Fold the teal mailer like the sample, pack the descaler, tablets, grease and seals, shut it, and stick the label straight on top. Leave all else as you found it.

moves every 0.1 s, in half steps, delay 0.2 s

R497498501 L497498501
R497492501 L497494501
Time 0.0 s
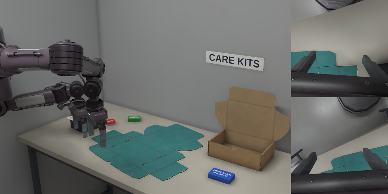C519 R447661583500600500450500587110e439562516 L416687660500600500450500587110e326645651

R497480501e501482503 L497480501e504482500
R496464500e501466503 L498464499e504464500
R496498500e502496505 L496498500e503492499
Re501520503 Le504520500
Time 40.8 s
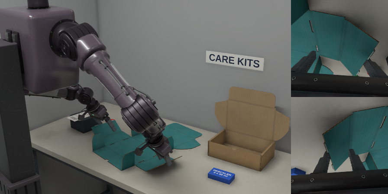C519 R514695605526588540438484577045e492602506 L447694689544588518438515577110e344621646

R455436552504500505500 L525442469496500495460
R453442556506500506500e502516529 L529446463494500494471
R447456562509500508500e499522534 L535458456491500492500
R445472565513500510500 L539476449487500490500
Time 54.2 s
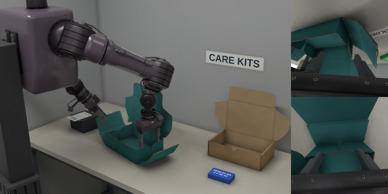C519 R498690629501600500422501437082e508589563 L445673672562579506477511597070e328598669

L486514603495464509500
L490520603497464510500
L494520594497468510500
L498512555497480505500
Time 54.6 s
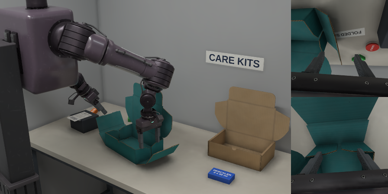C519 R498690629501600500422501437082e508589563 L440674695553583519451512586070e330597672

L502504517
hold
hold
hold
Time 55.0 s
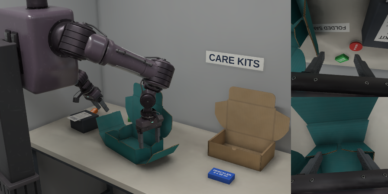C519 R498690629501600500422501437082e509589563 L439677708546585525437511577070e334601672

hold
L500498496
hold
hold
hold
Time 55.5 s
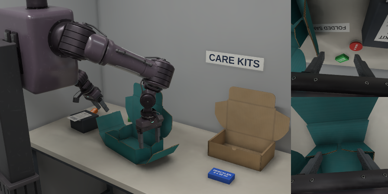C519 R498690629501600500422501437082e508589563 L439677708546585525437511577070e334601672

L508530502502500501500
L520556498
L546548462503500502500
L565526425505500503500e542542480
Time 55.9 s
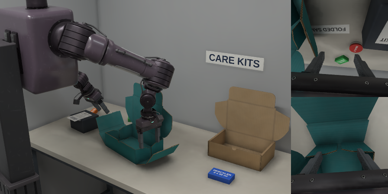C519 R498690629501600500422501437083e508589563 L440681708545585525437510577070e335602672

L563498421505500503500
L550478439506500506500
L544480445508500507500
L547488444509500508500
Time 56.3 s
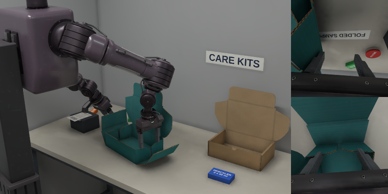C519 R498690629500600500422501437083e508589563 L452685694544585528437506578070e343611668

L546506441
L544520445502500501500
L537534452
L527542467
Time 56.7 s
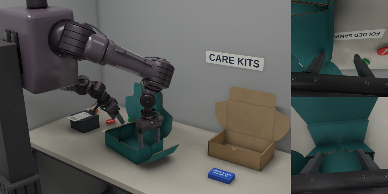C519 R498690629501600500422501437083e508589563 L461684683539586533437499577069e351616666

L510546487
L498546503
L489542514
L485534517500500500475
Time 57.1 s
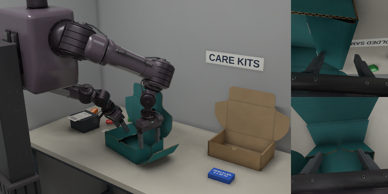C519 R498690629500600500422501437083e508589563 L466692677540586533437500578070e358618664

L488522512
R491540483 L496512502502500501460
L501516498502500501460e510500503
L503520499499500502460e512500503
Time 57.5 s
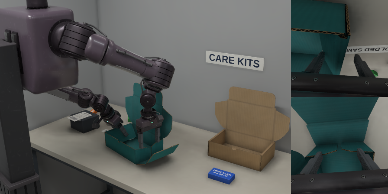C519 R498690629500600500422501437083e508589563 L464698680540586533437500578066e358618664

L502514501499500502460
L496510507501500503469
hold
L492512509
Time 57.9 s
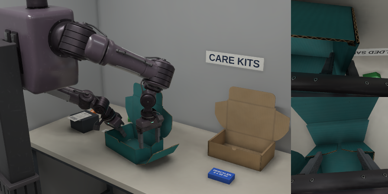C519 R498690629500600501422501437083e508589563 L465700678542586531438502578023e359618664

hold
L493512508508498507500
hold
hold
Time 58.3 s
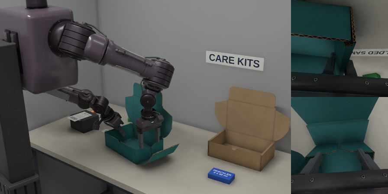C519 R498690629500600501422500437083e508589563 L465700678542585530438504578019e358618664

hold
hold
R502502501500500500500 L504500498498500499500
hold
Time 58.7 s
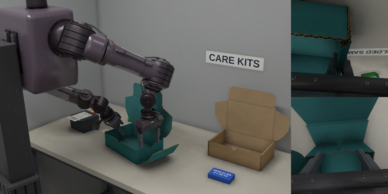C519 R498690629500600500422500437083e508589563 L464700679541585532437501578009e358618664

R502504501
hold
hold
hold
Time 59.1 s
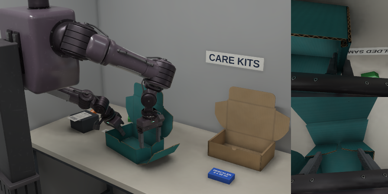C519 R498690630500600500422500437084e509589563 L465700680541585532437501577009e358618664

L500498496
L500496496
L500494496
hold
hold
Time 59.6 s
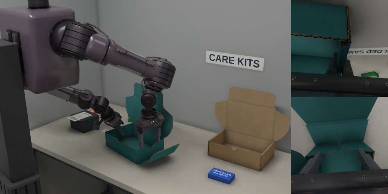C519 R498690630500600500422500437084e509589563 L465700679541585532437501577009e358618664

hold
L502512497497502498507
L502526497
L498534496498500499500
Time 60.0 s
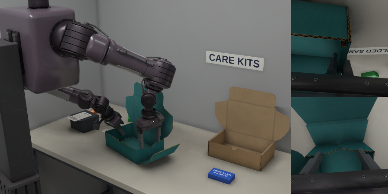C519 R498689630500600500422500437084e509589563 L465700679541585533437501578009e358618664

L496542500500500500500
L493548500502500504507
L492544502503498506510
L492532502504498505500
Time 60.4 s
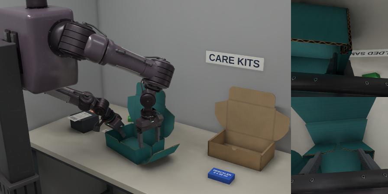C519 R498689629500600500422500437084e508589563 L465703679541585533438500578010e360619664

hold
hold
R502500501
R506478506
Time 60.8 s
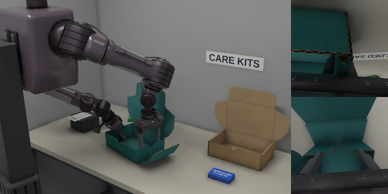C519 R498689629500600500422500437084e508589563 L465704679538586533437498578020e362619663

R508450510500502500497
R497434501504510500500
R487434490509520501500
R496448479512532500497
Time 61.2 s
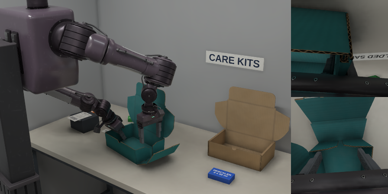C519 R499682630500600501421501438084e510587563 L465704679538587533437498578020e361620663

R510464476515540502500
R520480470517542503497
R528490468515540502500
R533496468515540502497
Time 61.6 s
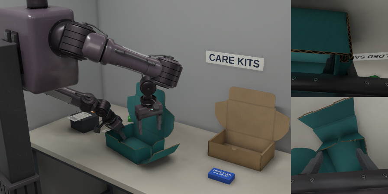C519 R499672626501599512408505461075e514584550 L465704679538587533437498578020e362620663

R532500470517542503500
R533502468518542501500e495490430
R535504467516542500500
R536506470515542502500
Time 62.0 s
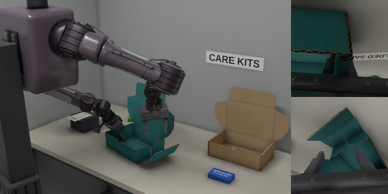C519 R506671618505597523400507493072e514584533 L465704679538587533437498578020e361620663

R536506470515540502500
R536504470518540501497
R536504470518542501500
R534506469516542500500
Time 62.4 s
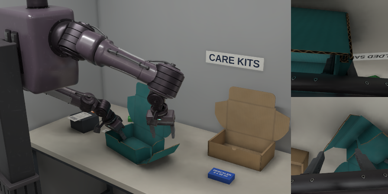C519 R514672611513594532403504526072e512582520 L465704679538587533437498578020e362619663

R537508468516540500500
R538510471516540500500
R537512473516542500500
R536520482516542500500
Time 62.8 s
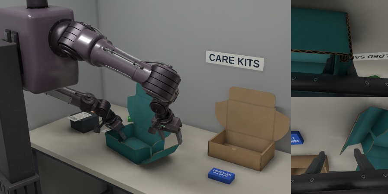C519 R523673604523589538417498555069e508580508 L465704679538587533437498578020e362619663

R531526490515538502500
R518518497511522502500
R504506500503508499500
hold
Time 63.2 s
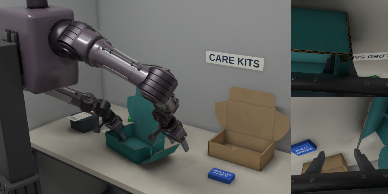C519 R530678600534585540437489577069e506581505 L465704679538587533437498578020e362619663

hold
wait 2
R498500503
hold
R500500504
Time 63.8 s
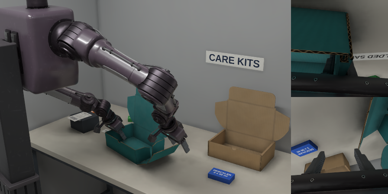C519 R530678600535585540438489578069e505581505 L465704679538587533437498578020e362619663

hold
R499498502
hold
R498512499
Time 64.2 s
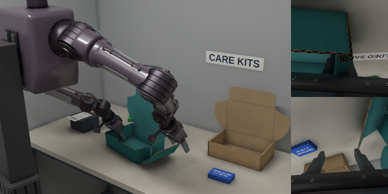C519 R530678600535585539438489578069e506582505 L465704679538587533437498578020e362619663

R498534496e502508508
R494548494
R496550495
R469532528
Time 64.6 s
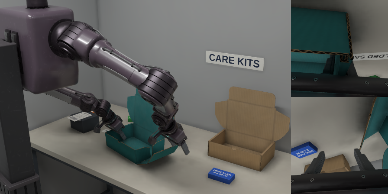C519 R530682600535585539438489578069e506583506 L465704679538587533437498578020e362619663

R424498590498498499500
R411472612495500497500e506548573
R430468587493500496500
R448474565492498493500
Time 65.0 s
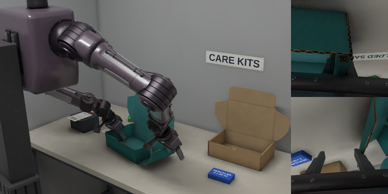C519 R523688608535585540437490577069e505590513 L465704679538586533437498578020e362619663

R453484556491500492500
R453496556490500494500
R456512555e487532565
R460528548
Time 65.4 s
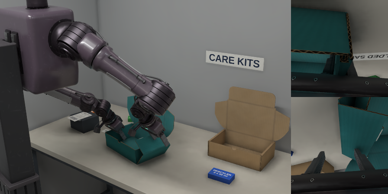C519 R510682624539586535437497578069e505598526 L465704679538587533437498578020e362620663

R470538536
R484542519
R496544502
R508542491
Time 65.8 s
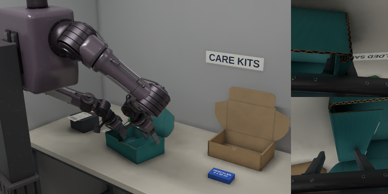C519 R501687634540586532437500578069e502604538 L465704679538587533437498578020e362620663

R515538483
R512528484500500500476
R509518489
R501512498498500499460
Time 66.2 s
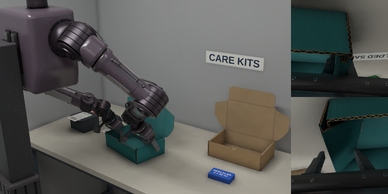C519 R502696634539586533437499578070e501605540 L465704679538587533437498578020e362620663

R498516503498500499460
R499516502500500500460e499500513
R504512498498500499465
hold
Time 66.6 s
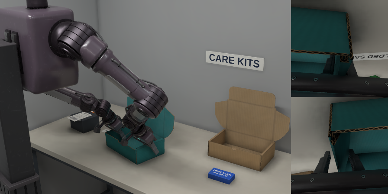C519 R502699633539586533437499578036e500606541 L465704679538586533437498578020e362620663

hold
hold
hold
hold
